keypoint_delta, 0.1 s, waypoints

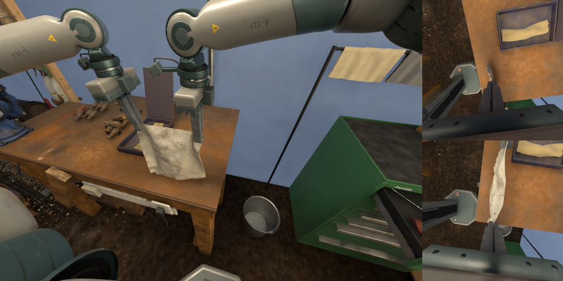R -37 294 337, 1 100 0, 25 -1 97, 2. L -238 293 391, 13 99 -4, 25 0 97, 2. Base. Head 15 42. Camera 593, 0 67 74, 100 0 0

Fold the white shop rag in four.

R500500500501500504498500495 L500499500499500496501501505 B500499500 E499500
